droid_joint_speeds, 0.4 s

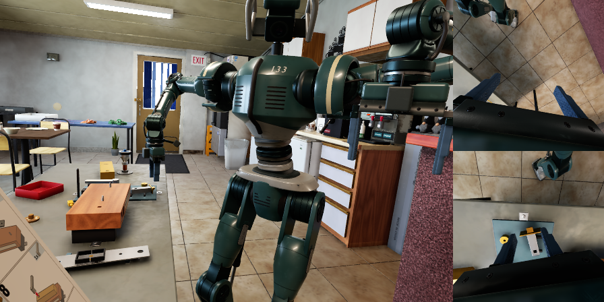R joints 72 108 -114 136 62 -58 57, 191 -402 74, 0 0 -100, 38 93 0, 49. L joints 7 102 2 122 105 -92 32, 327 392 302, 0 0 -100, 0 100 0, 110. Torso joints 456. Base. Camera 843 443 373, -78 -60 -17, -61 79 7

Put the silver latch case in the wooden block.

[-0.04, -0.08, -0.08, -0.05, -0.10, 0.10, 0.08, 0.70, -0.01, 0.00, 0.01, 0.00, 0.00, 0.00, 0.00, 0.00, 0.000, 0.000, 0.000, 0.000]
